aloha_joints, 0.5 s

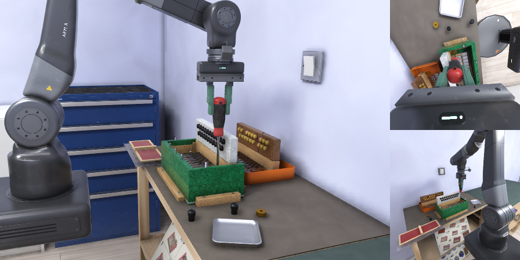R joints 4 23 87 0 70 95, 498 -96 237, 0 0 -100, -99 15 0, 31. Torso joints 487. Base. Camera 161 -893 387, 32 92 -23, 95 -32 1
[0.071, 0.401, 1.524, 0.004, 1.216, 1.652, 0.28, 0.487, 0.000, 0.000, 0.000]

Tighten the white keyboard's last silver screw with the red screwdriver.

[0.080, 0.397, 1.529, 0.006, 1.216, 0.580, 0.20, 0.487, 0.000, 0.000, 0.000]
